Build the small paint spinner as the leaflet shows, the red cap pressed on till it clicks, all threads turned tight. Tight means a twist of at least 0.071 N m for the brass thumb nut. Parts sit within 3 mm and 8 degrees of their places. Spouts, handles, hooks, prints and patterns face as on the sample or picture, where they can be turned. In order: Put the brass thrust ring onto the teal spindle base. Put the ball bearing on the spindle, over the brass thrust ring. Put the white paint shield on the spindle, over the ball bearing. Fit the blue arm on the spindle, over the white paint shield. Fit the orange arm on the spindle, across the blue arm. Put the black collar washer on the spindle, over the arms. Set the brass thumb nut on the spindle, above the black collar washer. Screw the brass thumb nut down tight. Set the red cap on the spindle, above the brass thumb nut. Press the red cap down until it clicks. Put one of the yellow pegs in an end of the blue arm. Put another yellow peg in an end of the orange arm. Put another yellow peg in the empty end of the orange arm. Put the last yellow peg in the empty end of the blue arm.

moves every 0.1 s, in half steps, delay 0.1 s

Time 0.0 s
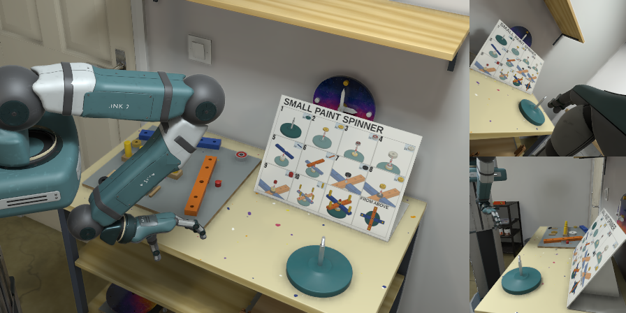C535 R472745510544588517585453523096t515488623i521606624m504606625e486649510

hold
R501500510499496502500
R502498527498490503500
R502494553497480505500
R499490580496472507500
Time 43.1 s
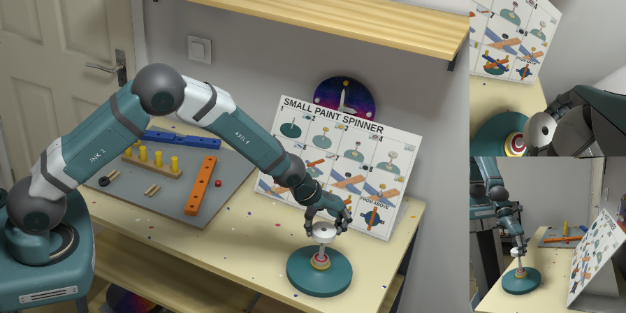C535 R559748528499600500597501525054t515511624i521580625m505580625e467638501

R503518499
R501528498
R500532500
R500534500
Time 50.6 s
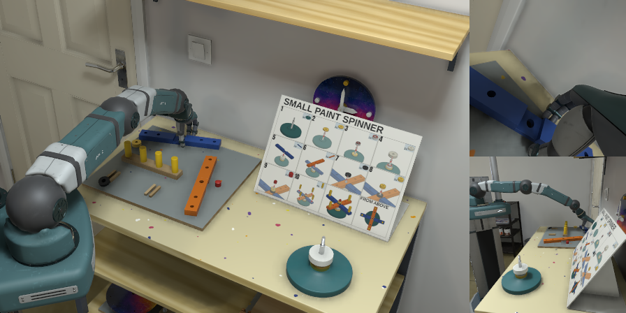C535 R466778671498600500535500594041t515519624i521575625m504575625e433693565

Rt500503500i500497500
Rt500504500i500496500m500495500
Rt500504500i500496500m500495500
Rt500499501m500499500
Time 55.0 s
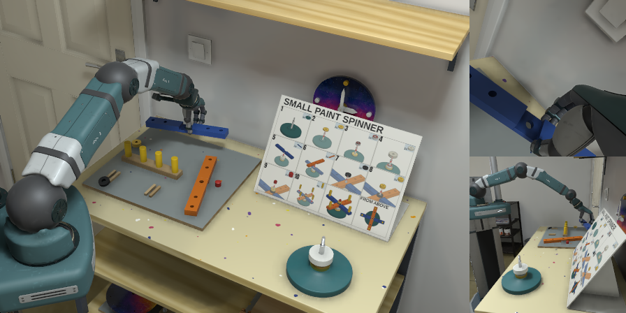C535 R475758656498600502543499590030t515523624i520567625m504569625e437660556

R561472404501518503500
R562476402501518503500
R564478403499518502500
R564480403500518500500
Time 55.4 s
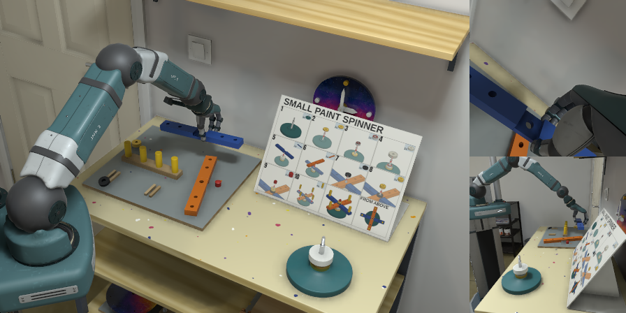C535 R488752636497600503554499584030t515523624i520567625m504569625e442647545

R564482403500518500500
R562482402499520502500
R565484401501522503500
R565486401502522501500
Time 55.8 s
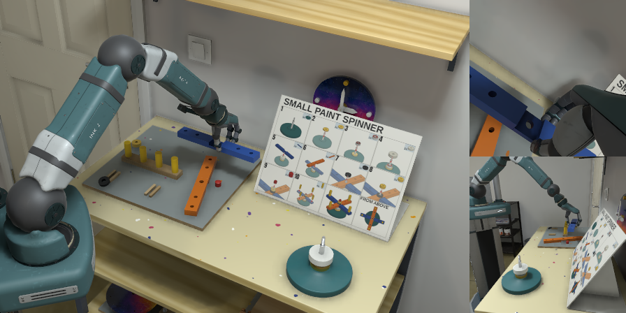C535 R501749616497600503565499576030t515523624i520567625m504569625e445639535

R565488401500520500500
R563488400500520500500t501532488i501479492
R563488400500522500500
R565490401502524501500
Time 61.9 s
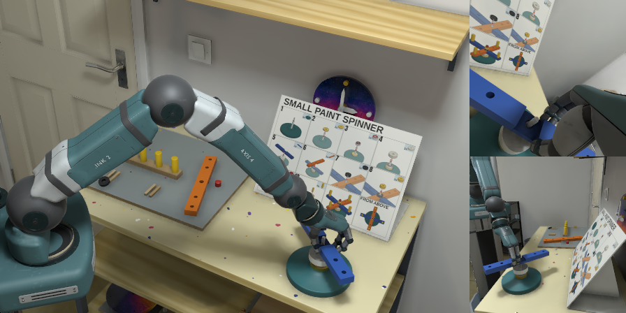C535 R562758522501600503598498518030t515522624i522566625m505569625e472643499

R498512499
R499522502
R499524502
R499522502
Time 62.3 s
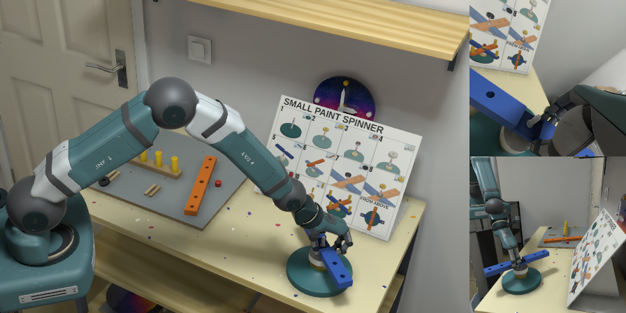C535 R562761522501600504599498515030t515522624i522566625m505569625e474646499

hold
R499504502
hold
Rt504533489
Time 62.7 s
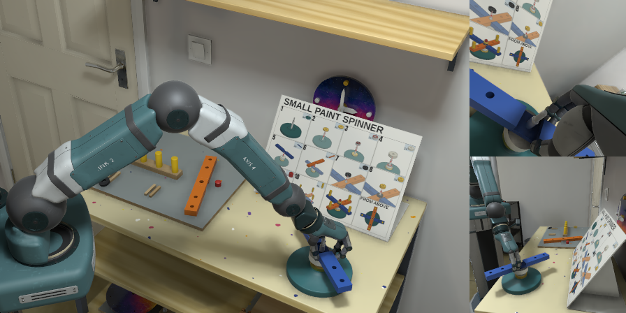C535 R562763522501600504599498515030t515522624i522566625m505569625e474647499

Rt503526492i498485495m500490496
Rt501509499i499495499m500497499
Rt500499500i500501500m500501500
Rt500497500i501503500m500503500
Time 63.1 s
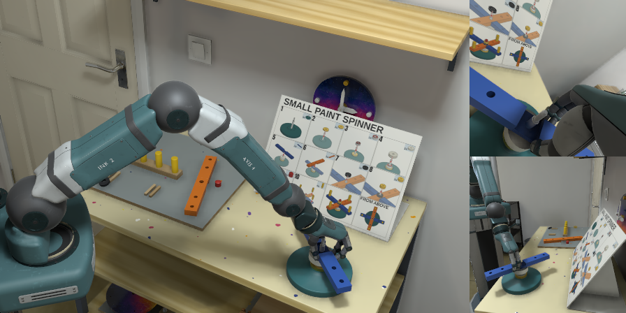C535 R562763522501600504599498515032t515521624i522567625m505569625e474647499

Rt500496500i501505500m500505500
Rt500494500i500508500m500507500
Rt500497500m499505500
Ri499504500m499502500
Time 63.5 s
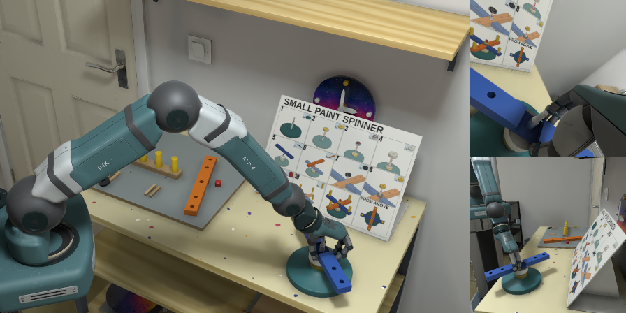C535 R561763522501600504599498516044t515516624i522574625m505576625e474647499

Rt501501500
hold
R500500500499500502500
R501498498499502509500t500501500
R505498496498504515500
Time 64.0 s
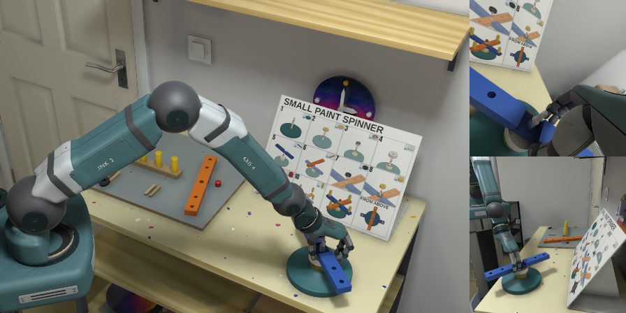C535 R561763522499600504599501515045t515517624i521576625m504577625e474647499

R508494495498504522500
R508494495496506528500
R510492495497506531500
R509494494495506530500
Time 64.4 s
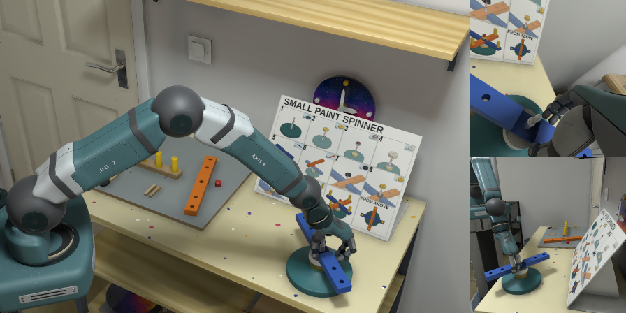C535 R562762521480598502597520511044t515517624i521576625m504577625e477651499

R508492495496506526500
R504494493497504519500
R494496487498504511500
R483500482500504504500
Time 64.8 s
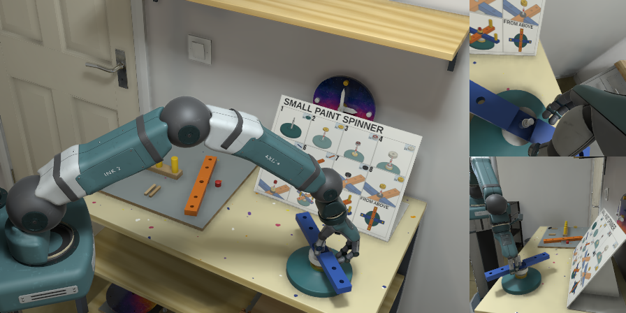C535 R562761520466594501594534507044t515517624i521576625m504577625e479655499

R469500478
R462500478500502500500
R456500484
R453500492
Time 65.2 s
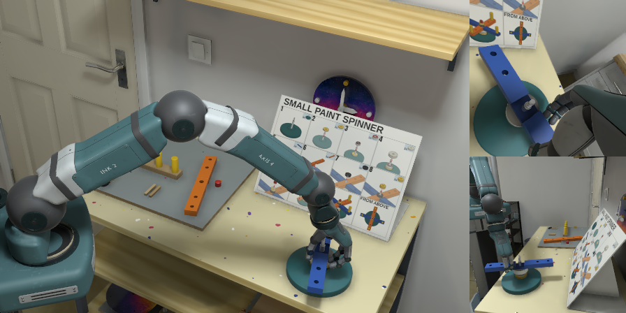C535 R555761516466594502594534506044t515517624i521577625m504577625e476649497

R454500502500498500500
R459498509500496500500
R464498515499496502500
R468500517499496502500
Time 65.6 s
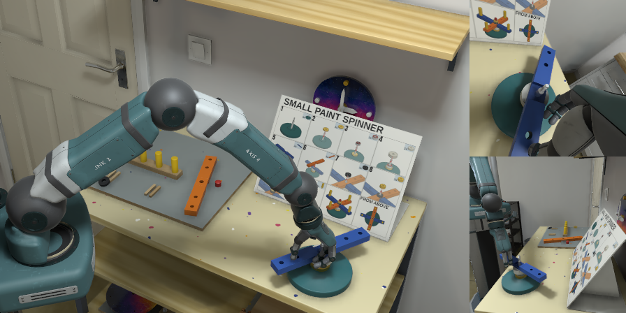C535 R546761517466594501594534508045t515517624i521577625m504577625e472643498

R474500519500496500500
R481500519500496500500
R488500516500496500500
R491500514
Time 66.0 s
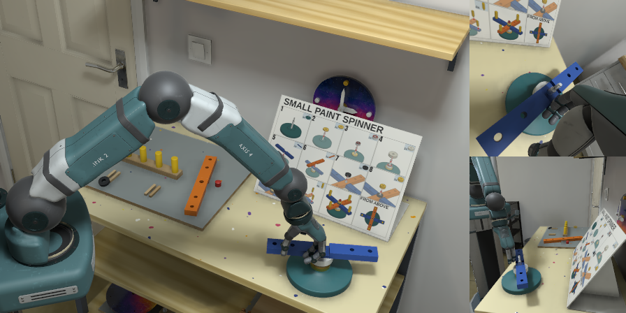C535 R542761520466594500593534510044t515517624i521577625m504577625e470641499

R496500507500498500500
R498500503
hold
hold
R500478500t500494500i500506500m500506500
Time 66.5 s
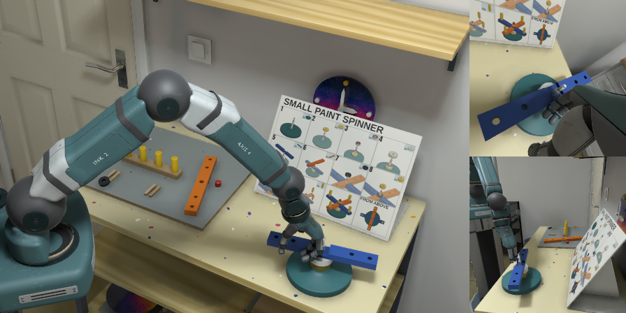C535 R541761521466594500593534511044t515517624i521576625m504577625e470641500

R495458504t500482500i500519500m500518500
R469444519501496498500t500474499i500525500m500528500
R442446536503492495500t500477498i500520499
R423458555503490492500m500513499
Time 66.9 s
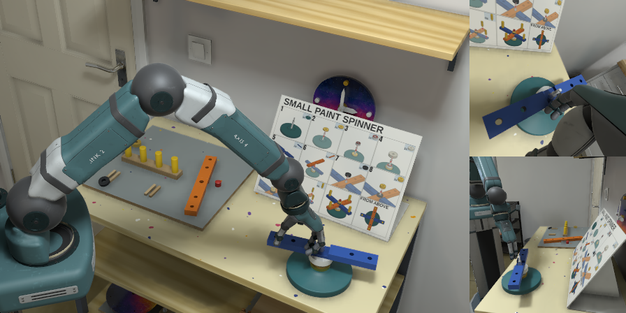C535 R537752524467594500594533513087t515497624i521599626m504599626e462633500

R414476564505488492500t500494499i500505499
R413488570505486492500
R415496574505484492500
R418500581507482493500
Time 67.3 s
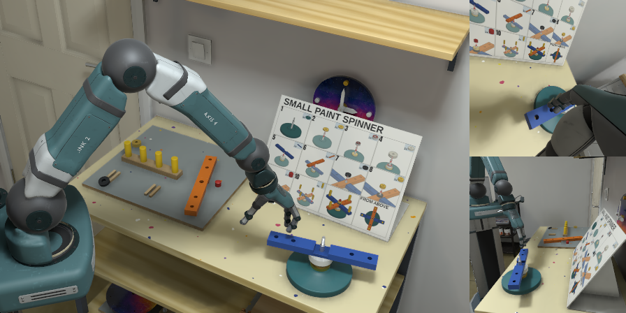C535 R520748537473596501594526523096t515487623i522606624m504606625e451625504

R422504586507480493500
R426508588507480493500
R429510590509480494500
R433512595509480494500
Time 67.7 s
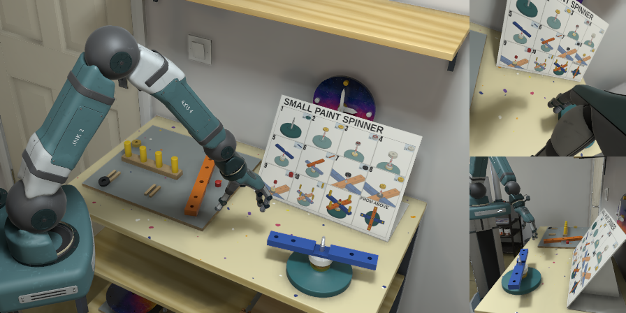C535 R505749554479598502591519537096t515488623i522606624m504606625e444623510

R438516598509480494500
R444518600510482495500
R449522600510482495500
R452524602510482495500
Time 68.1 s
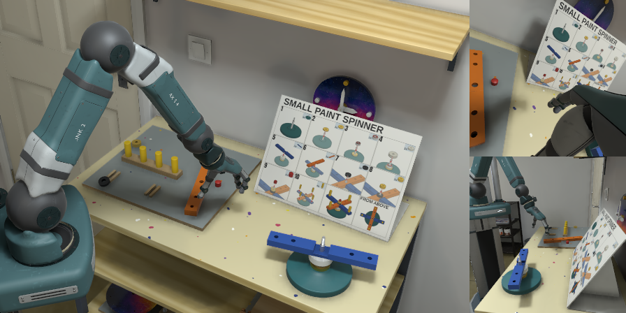C535 R493752573483598505585512551096t515488623i522606624m504606625e442626519

R456528603510484495500
R463532604511486498500
R468536603511486498500
R473544599509488496500
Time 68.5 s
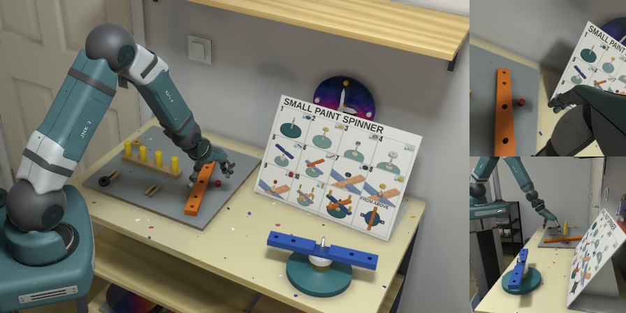C535 R485758594485598510579506561096t515488623i522606624m504606625e442634532

R477550589509490496500
R485550564508494498500
R493544538
R498526515503500499500
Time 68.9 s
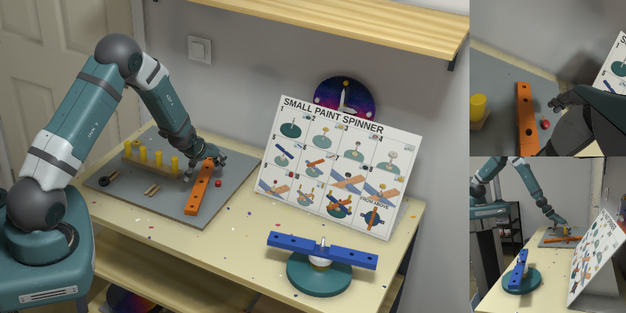C535 R481768610486598514575501566096t515488623i522606624m504606625e443644542

R500510504
hold
R500500500
hold
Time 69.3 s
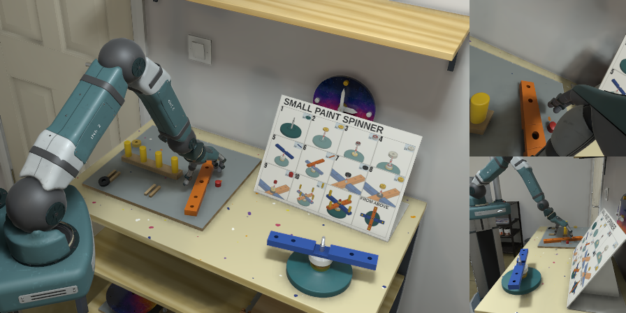C535 R481770612486598515575500566096t515488623i522606624m504606625e443645542

hold
hold
hold
R501500498
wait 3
R498514499
R498528499
R500536500
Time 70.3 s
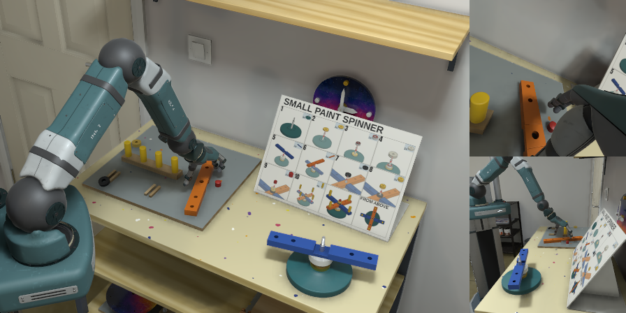C535 R481772611486598515575500566096t515488623i522606624m504606625e444647543

R502534501
R500520500
hold
hold
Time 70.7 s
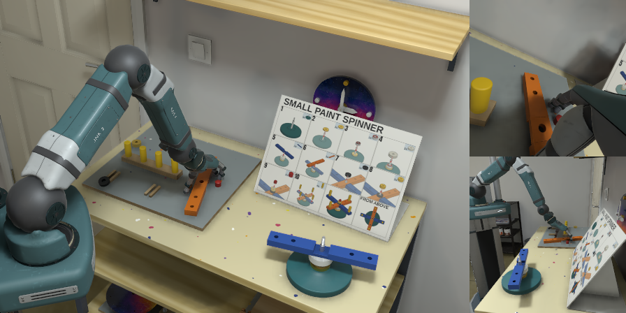C535 R481778612486598515575500566096t515488623i522606624m504606625e445650545

R500500500
Rt500505501i500492501m500494500
R500500500498494496500t500512501i500491501m500488500
R499500502493486493500t500508501i500492501
R499500502489478488500t500506500i500495500m500495500
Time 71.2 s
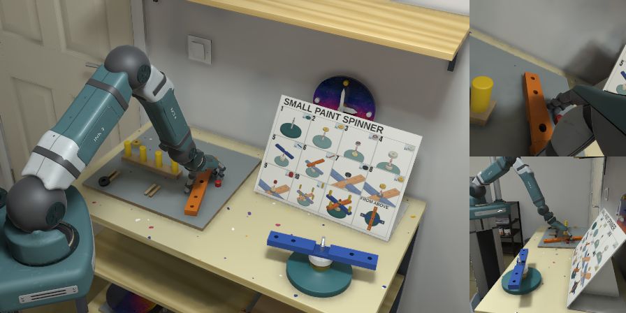C535 R481778611487598514573500568087t515496624i521598625m504598625e445650545

R498502503488474485500t500503500
R498502503486470484500t500507501i500494501m500499500
R496502502487470483500t500510501i500493501m500497500
R496500502487470483500t500506501i500496501m500498500
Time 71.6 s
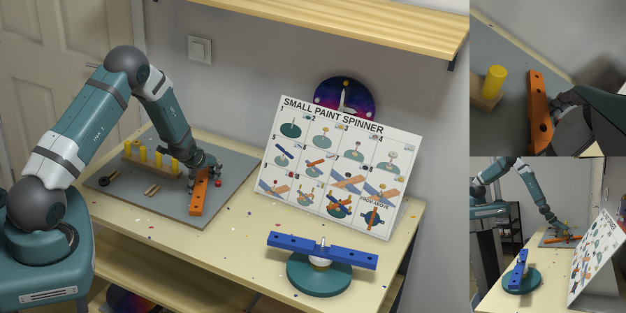C535 R481778612496600502558500581079t516501625i521593626m504595625e444650546

R496500502490470482500i500497500m500498500
R498498503491470480500t499500500
R496500502491470480500i500499499
R496498502493472481500t499499499i500501499
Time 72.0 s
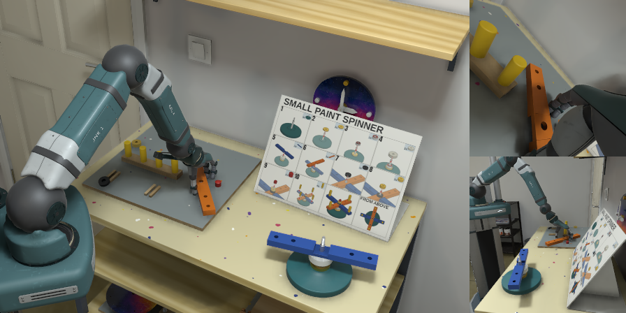C535 R481778612510599496539500592072t516504625i521590626m504593625e443650547

R494500501494476484500i500501500
R497500501496484488500t500497499i500503500m500501500
R497500501498490492500t500497500
Ri500502500
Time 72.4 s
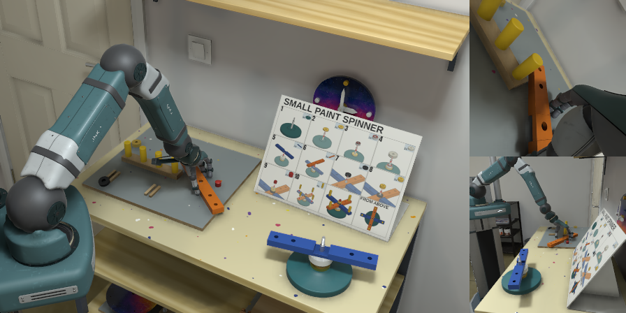C535 R481778612521598495525500597075t515503624i521592625m504593625e443650547

R498498499498498499500
Rt500498500i500502500m500501500
R500500500500500500500i500501500
hold
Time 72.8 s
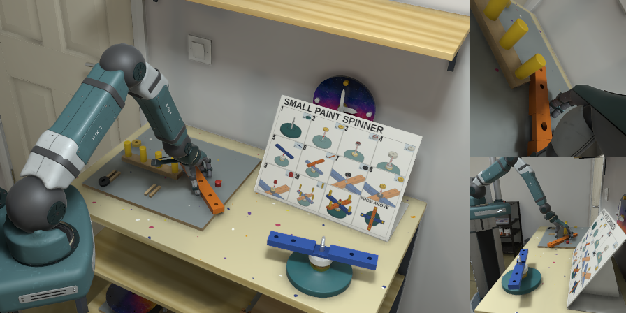C535 R481778612523597494523500597079t515500624i521594625m504594625e443650547

hold
hold
R501484498502504501500t500508500i500492500m500491500
R502470497504508505500t500512500i500488500m500488500
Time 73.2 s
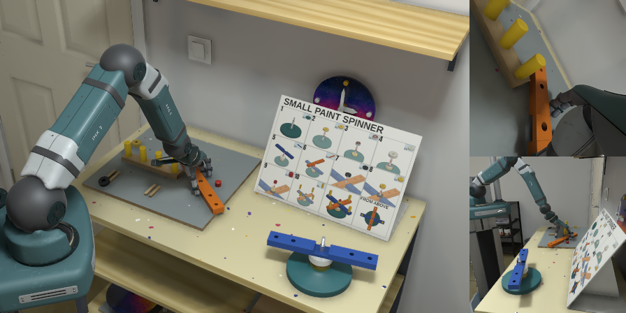C535 R481777612522597495524500597077t515501624i521592625m504592625e442650547

R504468493506516509500t500511500i500488500m500488500
R505474492509524515500t500511500i500488500m500489500
R506480490513530517500t500509500i500495500m500495500
R506486487514530519500t500503500i500496500m500496500
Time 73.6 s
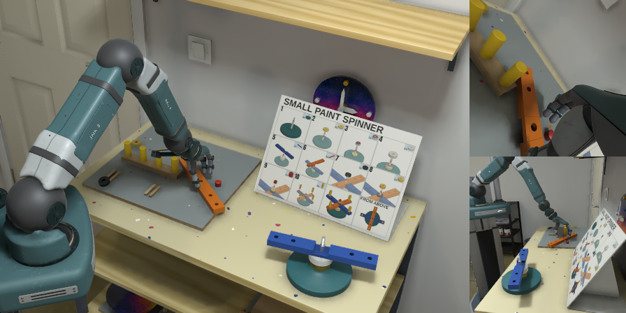C535 R481772611512599499539496592048t515515625i521578626m504578625e442645544

R506488487513530517500t500502500i500498500m500498500
R507490488513530517500i500497500
R507492488514530519500t500506499i500495499m500497499
R506494487514530519500t500502500i500499500m500499500
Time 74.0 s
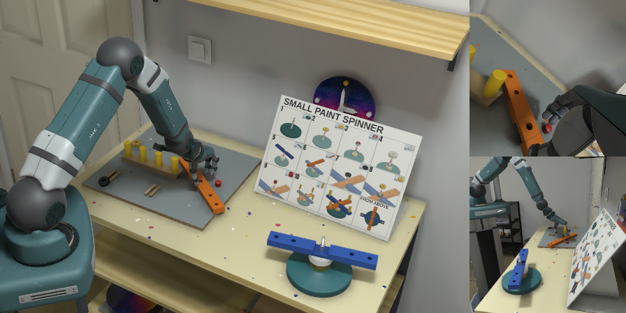C535 R482769609500600507559494580043t515518624i521574625m504576625e443643541

R506494487514530519500i500501500
R507496488514530519500
R506498487515530517500t500499500m500501500
R506500487515528517500
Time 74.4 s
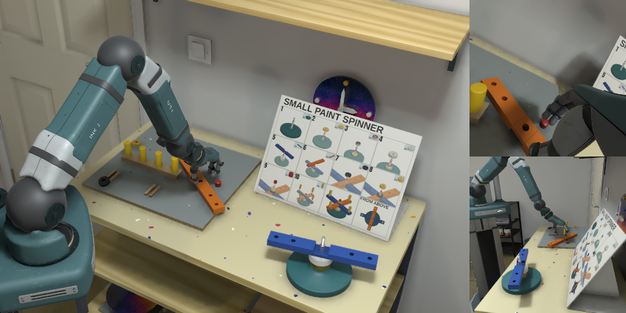C535 R483769607490598519576495565042t515518624i521575625m504575625e444642540

R506500487515528517500
R506502487513528517500
R504504490510522514500
R503506492508516510500
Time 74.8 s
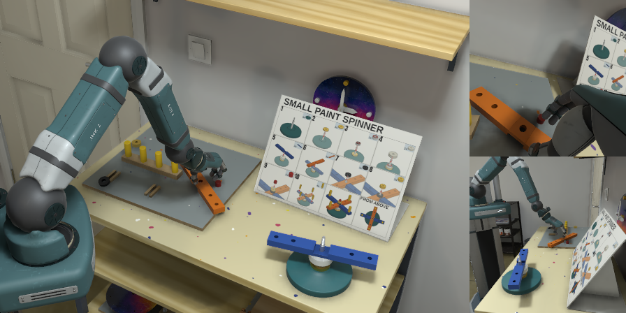C535 R483769605483594531587499549043t515518624i521575625m504576625e445642539

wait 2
R500500500500500500500
hold
R500502500
R500516500
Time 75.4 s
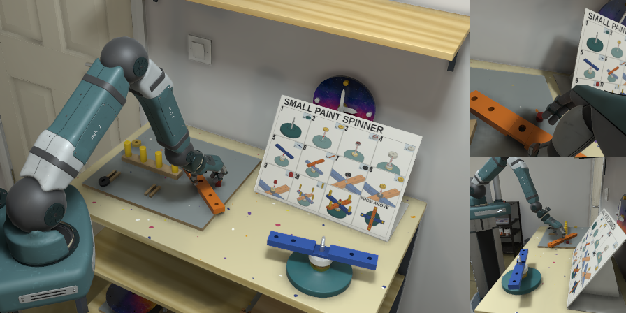C535 R483769605482593533589500546043t515518624i521575625m504576625e445643539

R500530500
R502538501
R502538501
R500524500
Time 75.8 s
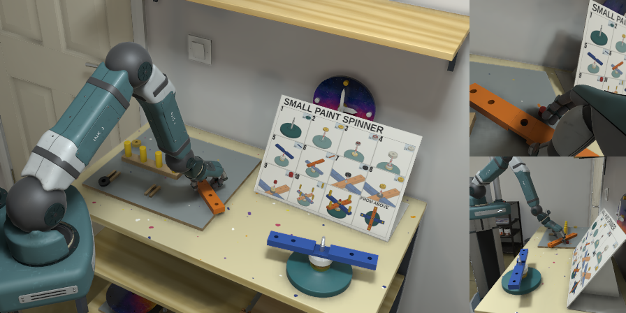C535 R484776605482593533589501546043t515518624i521575625m504576625e448648542

hold
hold
hold
Rt500505500i500495500m500495500
hold
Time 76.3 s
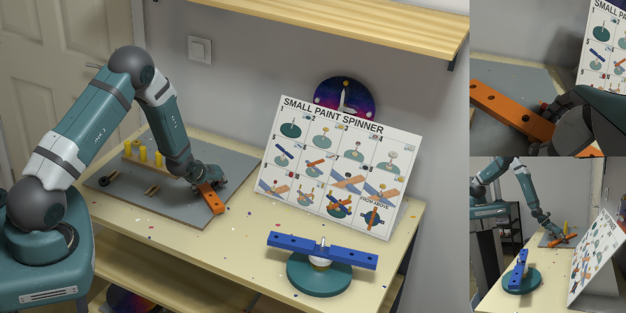C535 R484778605482593533589500546041t515519624i521574625m504575625e448649543

Rt500505500i500495500m500495500
Rt500504500i500495500m500495500
Rt500499500i499500500m500495500
Rt500501500i500499500m500501500
Rt501514497i500492498m500498499
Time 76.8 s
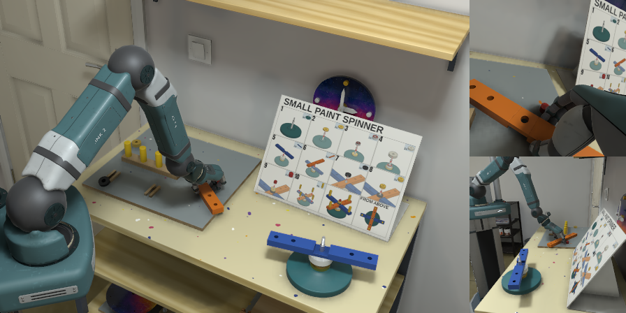C535 R484777605483593533589500546034t515521625i521570626m504569625e448649543

Rt502528492i500483495m500494497
Rt503535487i499478492m500489496
Rt503533488
Rt504533488i499477492m501488496
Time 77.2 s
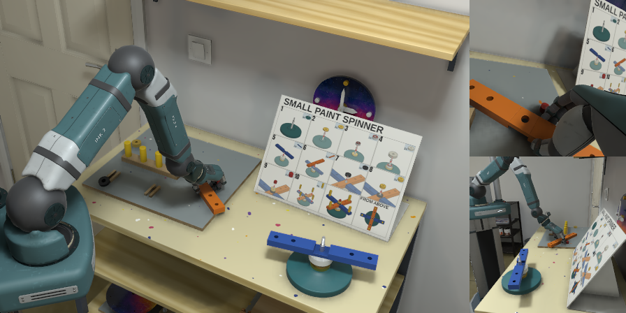C535 R484778605482593533589500546030t515525624i521569625m504569625e448649543

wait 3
R501494498
R501486498
R500476500
R500468500
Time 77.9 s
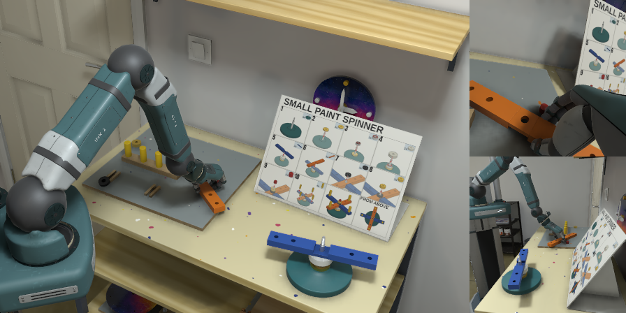C535 R484776605483593533589500546030t515524624i521569625m505569625e447647542

R500466500
R500470500
R498480499
hold
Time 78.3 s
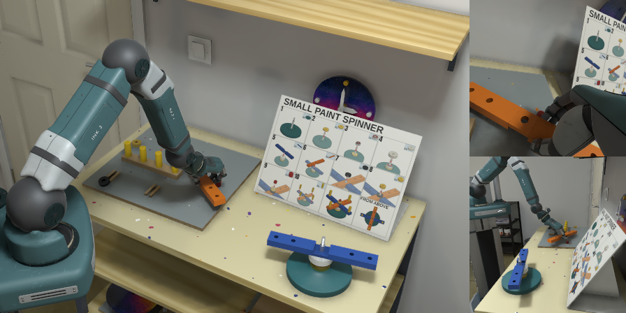C535 R484770605483593533589500546030t515524624i521569625m505569625e445643539

R499496502
hold
hold
hold
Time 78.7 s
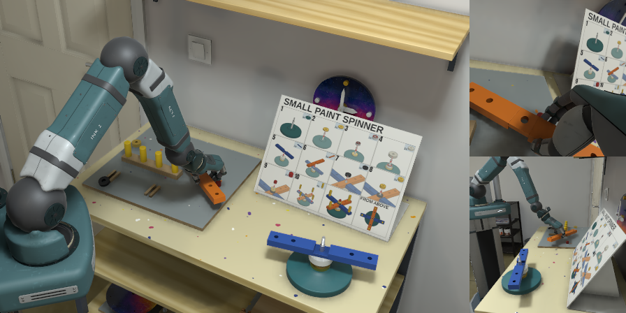C535 R484769605483593533589500546030t515524624i521569625m505569625e445643539

R502484497
R506468490500502500500
R519452474502506501500
R533446459502512501500
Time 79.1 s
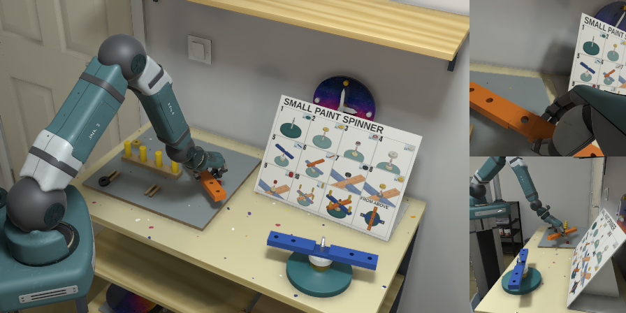C535 R486763602483593533590500544030t515524624i521569625m505569625e444638535

R549446441502516501500t505533487
R560452427500520500500
R567458420500522500500
R569464416502524501500
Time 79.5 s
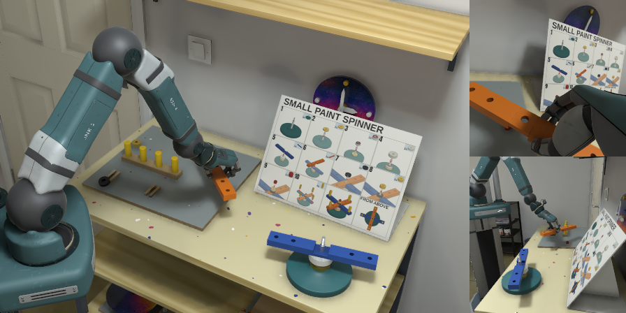C535 R497753589488592536595500531030t516525624i521569625m505569625e445631524

R571470414502524501500
R573474414500524500500
R574478412500524500500
R573482411500524500500
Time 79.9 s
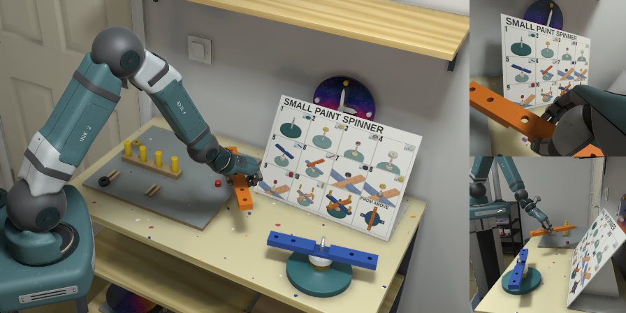C535 R512748571494592538599501514030t516525624i521569625m505569625e447627515

R574484409500524500500
R574486409501524498500
R575488410503524499500
R575490410502524501500
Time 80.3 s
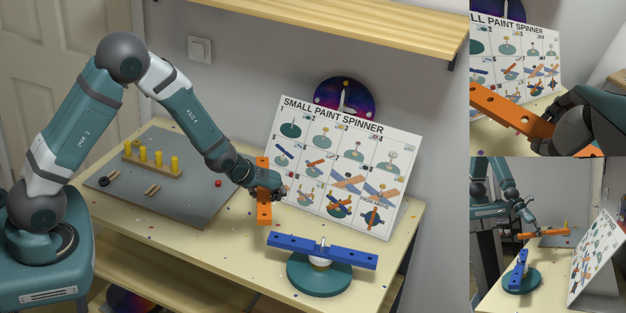C535 R527745553501592540600500497030t516525624i521569625m505569625e451626507

R575492410500524500500
R574494409501522498500
R572498408501522498500
R573502411501522498500
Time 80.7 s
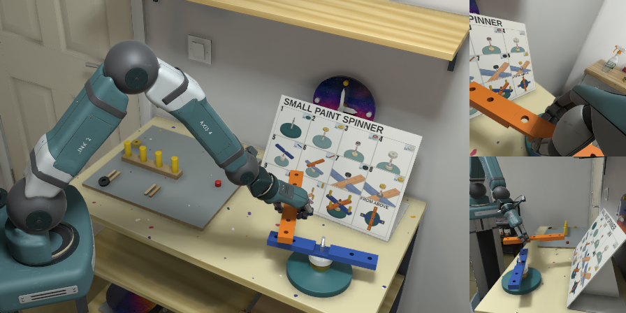C535 R543744535507591540598501480030t516525624i521569625m505569625e457628500

R568506418500518500500
R557510429500516500500
R540514447501512498500
R526516467501508498500
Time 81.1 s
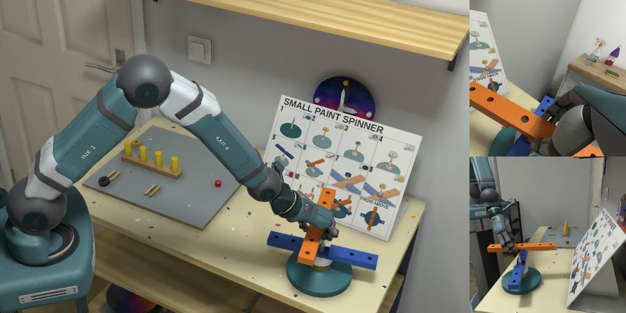C535 R555746521512591539595501469030t516525624i521569625m505569625e463633495

R513512482
hold
hold
hold
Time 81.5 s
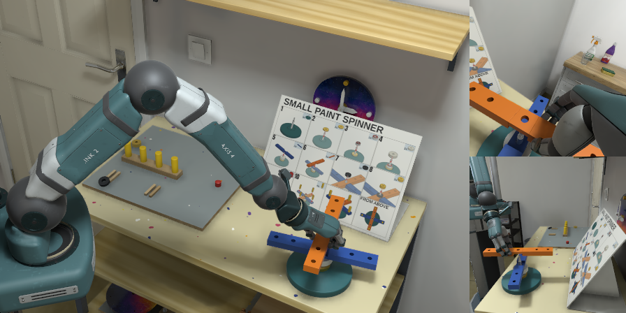C535 R557747519513591539595501468030t516525624i521569625m505569625e465634495

R500498500497496501500
R500498500494494501500
R501498503493492500500
R501500503493492500500
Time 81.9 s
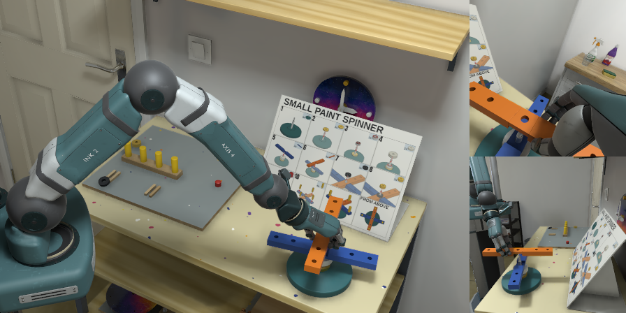C535 R557747519511593536596500471030t516525624i521569625m505569625e464634495

hold
R500506500
R500520500
R500534500
